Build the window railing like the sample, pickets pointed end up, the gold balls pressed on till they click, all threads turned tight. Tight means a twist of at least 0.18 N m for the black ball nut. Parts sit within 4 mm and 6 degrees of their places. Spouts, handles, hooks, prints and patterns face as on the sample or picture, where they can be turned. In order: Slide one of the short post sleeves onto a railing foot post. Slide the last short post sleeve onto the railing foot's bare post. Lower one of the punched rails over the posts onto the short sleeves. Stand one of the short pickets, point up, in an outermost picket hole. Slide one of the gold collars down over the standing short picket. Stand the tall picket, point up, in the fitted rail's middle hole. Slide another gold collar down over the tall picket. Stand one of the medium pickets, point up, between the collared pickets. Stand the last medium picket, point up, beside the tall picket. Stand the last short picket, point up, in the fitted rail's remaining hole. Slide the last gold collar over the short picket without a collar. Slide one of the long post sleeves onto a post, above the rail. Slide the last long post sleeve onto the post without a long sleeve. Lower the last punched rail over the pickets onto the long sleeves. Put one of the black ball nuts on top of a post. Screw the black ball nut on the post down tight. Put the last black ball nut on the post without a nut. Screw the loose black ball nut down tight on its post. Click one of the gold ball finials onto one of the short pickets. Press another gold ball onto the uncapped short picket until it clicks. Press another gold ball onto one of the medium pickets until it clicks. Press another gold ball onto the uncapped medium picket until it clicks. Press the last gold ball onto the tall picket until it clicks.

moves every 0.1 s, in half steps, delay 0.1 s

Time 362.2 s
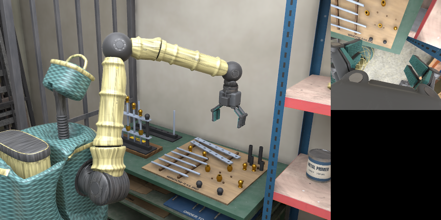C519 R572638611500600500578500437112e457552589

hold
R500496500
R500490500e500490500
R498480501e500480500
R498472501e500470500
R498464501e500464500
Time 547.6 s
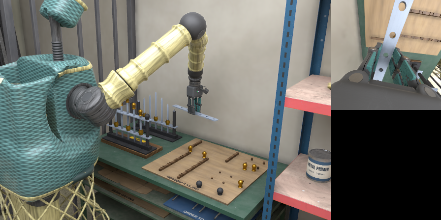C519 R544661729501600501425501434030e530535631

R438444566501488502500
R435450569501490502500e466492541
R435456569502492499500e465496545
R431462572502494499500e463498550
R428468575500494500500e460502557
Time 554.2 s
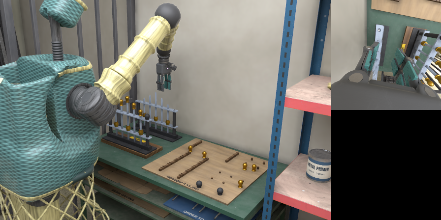C519 R505639759501600500425501434045e507526652

R547504405498510501500e529470427
R547508403498510501500e529474427
R545514404498510501500e529478427
R543520404500508500500e528482430
R543524404500508500500e524486433
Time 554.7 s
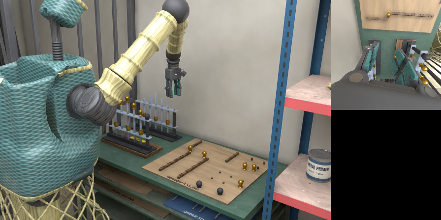C519 R518642732501600501419501441045e515519632

R541524405498508501500e523488435
R539530405498508501500e523494437
R538532408499506498500e522496439
R538536408498504499500e523498441
R536536408498506501500e521500444
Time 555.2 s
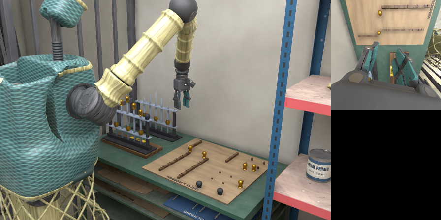C519 R527650709501600501416501446045e520517617

R536540408500506500500e519502444
R535542411500504500500e518504447
R535544411500504500500e519508449
R535546411500506500500e519508451
R534546409e518510453
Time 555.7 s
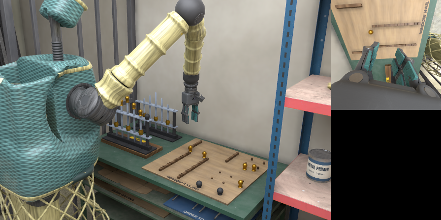C519 R538663681501600501413501451045e527519598

R532546410498504499500e518512453
R533546411498506499500
R535544411500506500500
R535544411500506500500e517516451
R534544409500506500500e517518451
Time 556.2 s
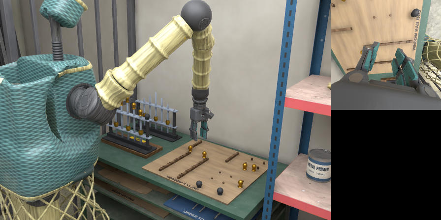C519 R547675659500600501411501455045e530522587

R534544409500506500500e515518452
R534542409499506498500e513520452
R533542411499506498500e513520452
R533542411e512522455
R532546410498504501500e512524457
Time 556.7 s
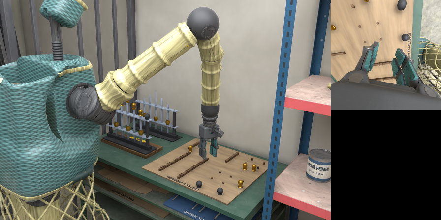C519 R557689631500600502408501460045e536529569

R532546410498506501500e513526459
R531546414e513526459
R529544419499502498500e512528463
R522538433499502498500e510524470
R516530447498502499500e508520477
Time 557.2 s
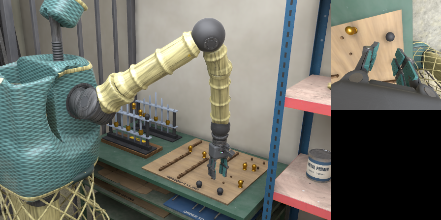C519 R565701608500600502407501463045e539537557

R511520466e507512488
R507512479e505508494
R504504491e501500502
hold
hold
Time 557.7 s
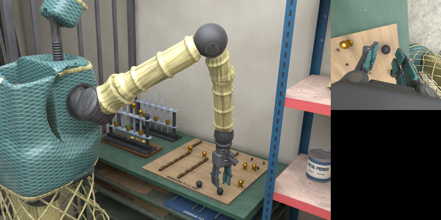C519 R567705603500600501407501463045e540540554

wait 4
R499498502
hold
hold
R498500501
hold
R498506501
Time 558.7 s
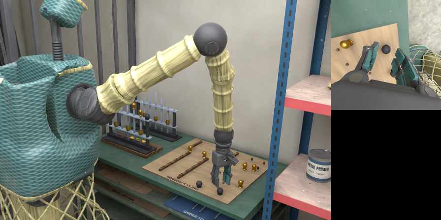C519 R567705603501600501407501463045e540539555

R496518501502502499500
R496532501
R498544499500500500500e524528526
R498544501
R498534501
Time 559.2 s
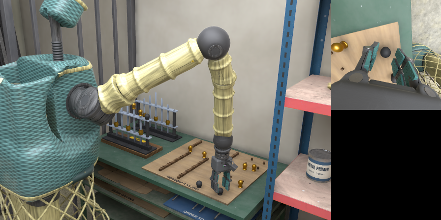C519 R566714603500600501407501464045e545545561

R498518501
hold
hold
R500498500
R500500500500500500460
